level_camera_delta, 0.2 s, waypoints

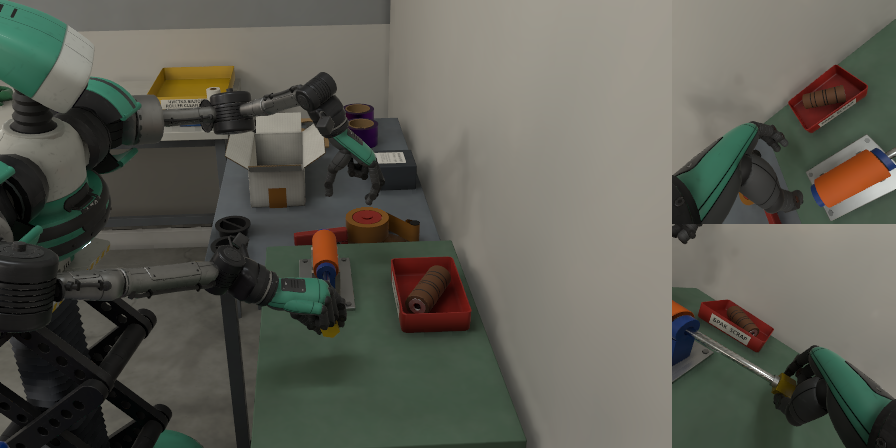R -28 744 999, 33 93 14, 94 -34 5, 9, tips 15 35 122, 14 72 124, 6 45 62, -10 43 56, -22 41 51. L 19 639 1299, -21 98 0, -98 -21 -5, 67, tips 15 -6 124, 24 -88 125, 6 -88 125, -10 -40 66, -21 -39 60. Camera 819, -1 48 88, 100 1 0

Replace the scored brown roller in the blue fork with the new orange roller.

R499499508499500500491t506539478i513443465m500500500r500500499l501499501 L500500500501500499501t500501500i500500500m501500500r500500500l500500500
